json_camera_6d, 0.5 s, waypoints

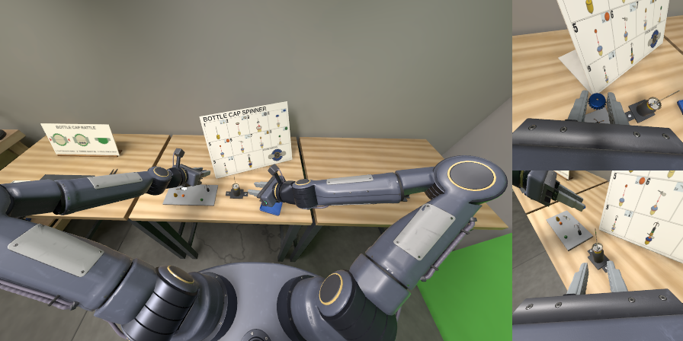R -7 69 660, -67 1 74, 57 -63 52, 31. L -224 4 732, 37 -13 92, 89 32 -32, 31. Base. Camera 685, 0 -64 -77
{"right": {"position": [-0.007, 0.069, 0.660], "rotation": [-0.471, -0.776, -0.419, 0.573, -0.631, 0.524], "gripper": 0.031}, "left": {"position": [-0.224, 0.004, 0.732], "rotation": [0.257, -0.938, -0.233, 0.891, 0.324, -0.319], "gripper": 0.031}, "base": [0.000, 0.000, 0.000]}

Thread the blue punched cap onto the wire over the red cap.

{"right": {"position": [-0.007, 0.069, 0.660], "rotation": [-0.471, -0.776, -0.419, 0.573, -0.631, 0.523], "gripper": 0.031}, "left": {"position": [-0.153, 0.000, 0.694], "rotation": [0.384, -0.836, -0.391, 0.672, 0.544, -0.502], "gripper": 0.027}, "base": [0.000, 0.000, 0.000]}
